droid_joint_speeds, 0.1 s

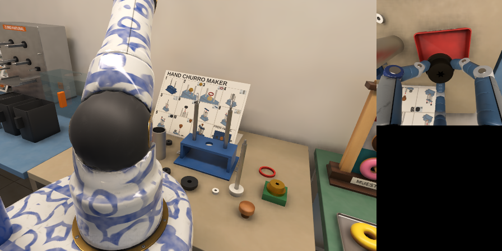R joints -26 52 17 77 -16 55 -13, 515 326 129, -1 -1 -100, 51 86 -2, 41, tips 0 -26 145, 26 16 147, -24 17 147. Torso joints 579. Base. Camera -162 -204 511, 83 34 -44, 40 -91 5

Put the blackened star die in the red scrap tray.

[-0.05, 0.15, -0.03, -0.06, -0.03, -0.08, 0.03, 0.81, 0.000, 0.000, 0.000, 0.000, 0.000, 0.000, 0.000, 0.000, 0.000, 0.000, 0.000, 0.000, 0.00]
